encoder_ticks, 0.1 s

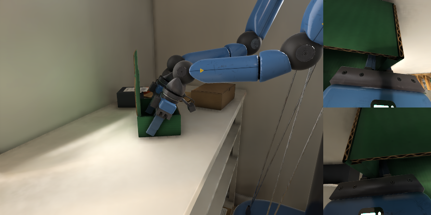R joints -13 17 67 -10 -54 11, 642 -120 26, 53 -2 -85, -8 99 -8, 16. L joints -18 16 69 -14 -57 27, 620 91 25, 51 5 -86, -8 100 1, 13. Torso joints 815. Base. Camera 563 789 342, 3 -95 -32, -100 -2 -3
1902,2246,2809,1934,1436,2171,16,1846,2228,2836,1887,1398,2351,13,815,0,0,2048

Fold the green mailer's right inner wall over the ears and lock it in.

1900,2244,2806,1926,1445,2176,34,1844,2231,2831,1881,1395,2353,34,815,0,0,2048
